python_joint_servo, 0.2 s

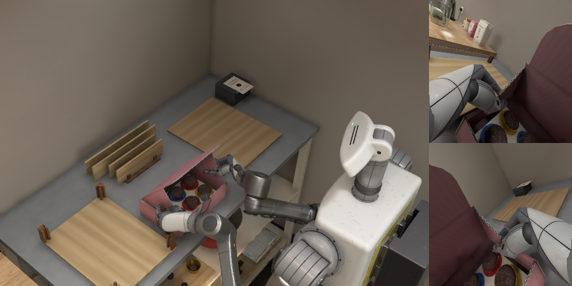R joints 13 11 -37 108 -40 -68 131, 648 -113 101, 79 43 -43, 48 -88 1, 0, tips 16 38 134, 18 59 137, 7 49 68, -12 47 60. L joints 11 12 -35 109 -40 -67 130, 646 131 103, 80 -42 -42, -47 -88 -2, 0, tips 17 -41 134, 18 -59 136, 7 -48 68, -11 -46 60. Torso joints 763. Base. Camera -221 997 1501, 45 -59 -67, -78 -63 4
right.servo_j([0.223, 0.200, -0.644, 1.888, -0.698, -1.193, 2.292])
right.gripper.move(0.000)
right.move_thumb(0.016, 0.038, 0.134)
right.move_index(0.018, 0.059, 0.137)
right.move_middle(0.007, 0.049, 0.068)
right.move_ring(-0.012, 0.047, 0.060)
left.servo_j([0.200, 0.215, -0.614, 1.909, -0.696, -1.172, 2.277])
left.gripper.move(0.000)
left.move_thumb(0.017, -0.041, 0.134)
left.move_index(0.018, -0.059, 0.136)
left.move_middle(0.007, -0.048, 0.068)
left.move_ring(-0.011, -0.046, 0.060)
torso.move(0.763)
base.move(0.000, 0.000, 0.000)

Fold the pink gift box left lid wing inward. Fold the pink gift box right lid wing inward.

right.servo_j([0.227, 0.202, -0.644, 1.885, -0.680, -1.191, 2.284])
right.move_thumb(0.017, 0.038, 0.134)
right.move_index(0.019, 0.059, 0.136)
right.move_ring(-0.011, 0.046, 0.060)
left.servo_j([0.205, 0.217, -0.615, 1.906, -0.675, -1.172, 2.267])
left.move_thumb(0.016, -0.055, 0.130)
left.move_index(0.020, -0.044, 0.130)
